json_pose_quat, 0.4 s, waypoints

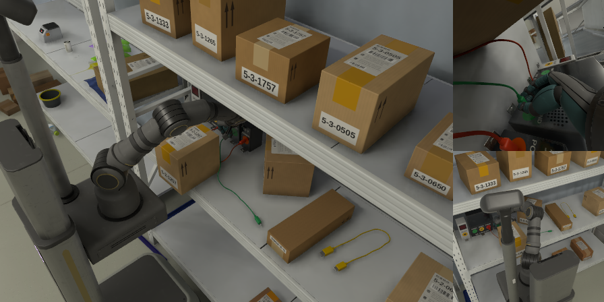R 554 30 56, 31 0 -95, -2 100 0, 8, tips 13 27 105, 20 48 105, 6 48 105. Base. Camera -236 -887 1029, 49 57 -66, 76 -65 0
{"arm": {"position": [0.554, 0.030, 0.056], "rotation": [0.155, -0.010, 0.988, -0.001], "gripper": 0.008, "thumb": [0.013, 0.027, 0.105], "index": [0.020, 0.048, 0.105], "middle": [0.006, 0.048, 0.105]}, "base": [0.000, 0.000, 0.000]}

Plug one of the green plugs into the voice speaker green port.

{"arm": {"position": [0.560, 0.030, 0.056], "gripper": 0.000, "thumb": [0.015, 0.042, 0.100], "index": [0.019, 0.041, 0.104], "middle": [0.005, 0.041, 0.102]}}
